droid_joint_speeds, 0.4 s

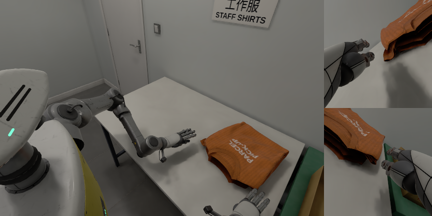R joints 52 66 -94 127 -9 -64 106, 567 -221 68, 28 1 -96, 96 8 28, 40, tips 30 104 101, 29 155 104, 5 166 110, -19 156 105. L joints 45 55 -94 118 -24 -75 113, 575 183 30, 45 0 -89, -89 -1 -45, 39, tips 30 -105 101, 29 -154 105, 5 -166 110, -19 -156 105. Torso joints 742. Base. Camera 193 -257 792, 39 67 -63, 86 -51 -2

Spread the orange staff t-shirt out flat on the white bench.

[0.47, 0.03, 0.03, 0.24, 0.79, 0.00, -0.35, 0.62, 0.000, 0.000, 0.000, 0.000, 0.000, 0.000, 0.000, 0.000, 0.000, 0.000, 0.000, 0.000, 0.04, -0.07, 0.02, -0.01, -0.17, -0.14, 0.00, 0.62, 0.000, 0.000, 0.000, 0.000, 0.000, 0.000, 0.000, 0.000, 0.000, 0.000, 0.000, 0.000, -0.004, 0.000, 0.000, 0.000]
